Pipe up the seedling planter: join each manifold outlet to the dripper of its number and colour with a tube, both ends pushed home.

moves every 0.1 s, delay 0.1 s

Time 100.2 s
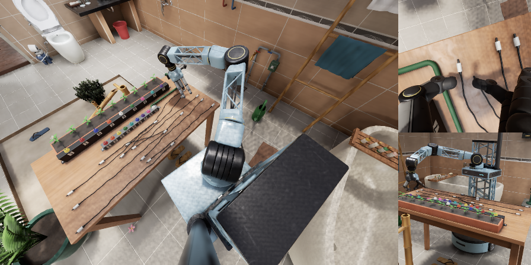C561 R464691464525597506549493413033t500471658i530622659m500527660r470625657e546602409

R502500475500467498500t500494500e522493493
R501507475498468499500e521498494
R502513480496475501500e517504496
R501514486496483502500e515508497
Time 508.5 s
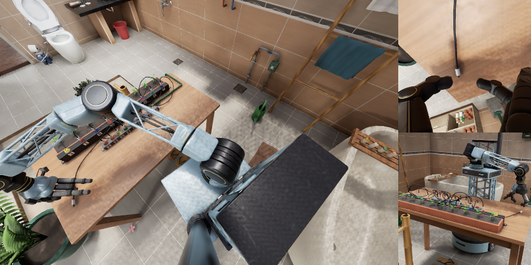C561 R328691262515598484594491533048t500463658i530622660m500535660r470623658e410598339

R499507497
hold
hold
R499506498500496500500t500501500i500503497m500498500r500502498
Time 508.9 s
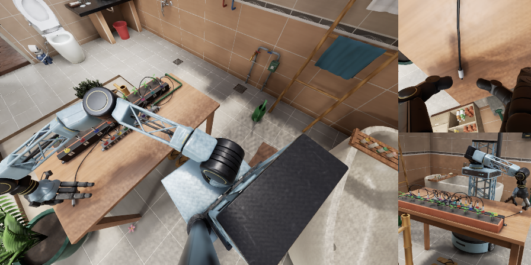C561 R327696259515597482594491532048t500463658i530622660m500535660r470623658e408602337

R498513496500492500500t500505500m500494500
R498518494499490500500t500508500m500491500
R498518495499491500500t500510500m500489500r500502498
R499516497t500506500m500495500
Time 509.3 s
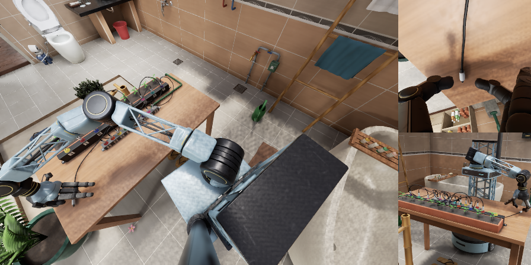C561 R327700258517597483591491541040t500467658i530621660m500530660r470623659e407605335

R498514498t500504500m500496500
R494508497t500502500m500498500
R488503494t500502500
R485500492t500500499m500497499e493509484
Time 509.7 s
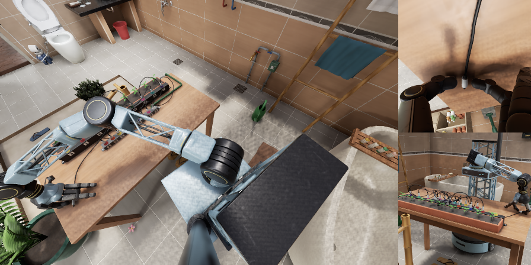C561 R325706256518597483589491545027t500473658i530621661m500524660r470622659e405609332

R486500493t500504497i500501499m500490496r500499500
R491500496t500508496i500497502m500485493r500496503
R496499498t500501500i500503497m500502501r500505496
R501500501t500499502i500503497r500505496
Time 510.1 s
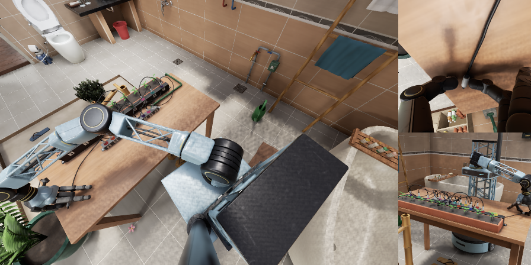C561 R320706254518597483589491545016t500476656i530618663m500515657r470618663e403612326

R503501502r500505496
R503504501i500504496r500505496
R501505501
R501504501500499500500i500505496
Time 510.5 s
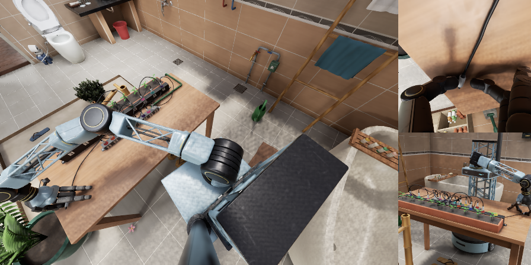C561 R320706254518597483589491544023t500476658i530616664m500522660r470622660e403612327

R501503501r500503497
hold
Ri500505496
Rt500501501i500505496m500499500
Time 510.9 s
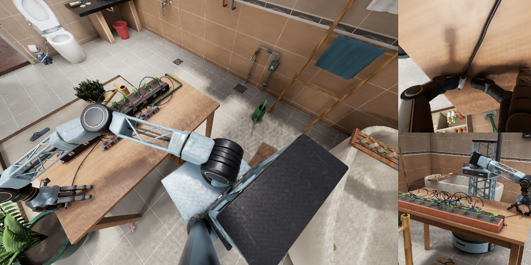C561 R320707254517597483589492545023t500476657i530620661m500522660r470622659e403612327

R499502500t500504501m500495500
R498502500r500503497
R498502500t500504501m500495500
Rt500503501m500495500
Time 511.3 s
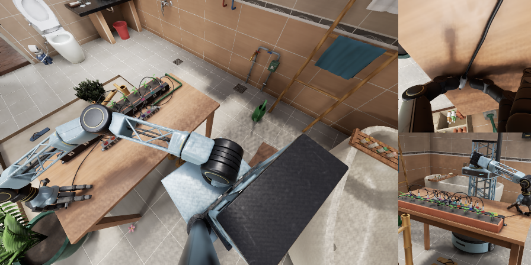C561 R320707254517597483589492545017t500479657i530624657m500519660r470622660e402612326

Rm500495500r500503497
Rt500503501m500495500
Rt500498501m500499500
Rt500507496i500497503m500487492r500502498
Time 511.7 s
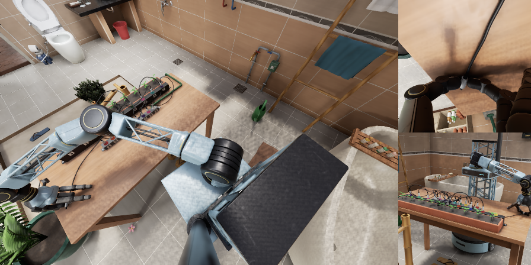C561 R319707254517597483589492545010t500481657i530625657m500514660r470621660e402613326

R501500500t500516490i500493506m500474481r500499501
R501496500t500522485i500493506m500467473r500495504
R501491500t500521486i500492506m500471478r500492506
R501487500t500519489i500492506m500472482r500490507
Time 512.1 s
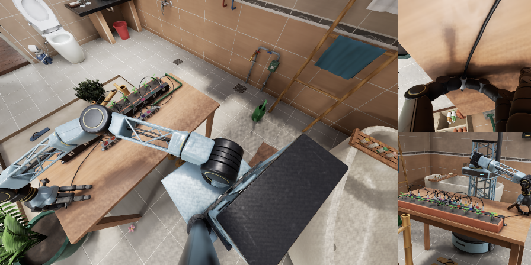C561 R320706254518597483589492545006t500482657i530619662m500511658r470619662e402612326

R500482500t500516492i500492506m500476486r500492506
R500478500t500512493i500492505m500481489r500492505
R500479500t500510494i500492505m500484491r500492505
R501484501i500492505r500496502e501495502
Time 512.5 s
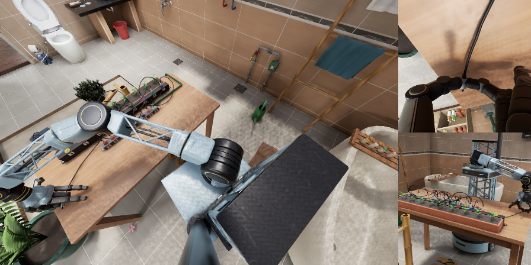C561 R320699254517597483589492545005t500483657i530610668m500511659r470609670e403608326

R500491501i500492505r500496502
Ri500493504m500484490
Ri500496502r500496502
hold
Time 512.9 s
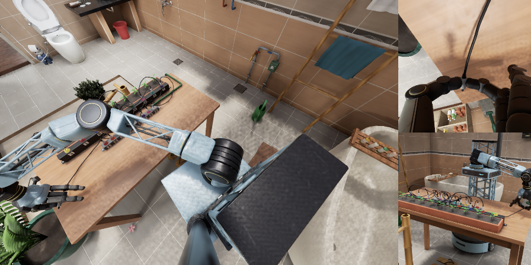C561 R320695254518597483589492545005t500483657i530601674m500511659r470602673e403607326

R501499500i500498501r500497501
R500496500
R500490501501500501500r500497501
R498481508504500503500r500496501
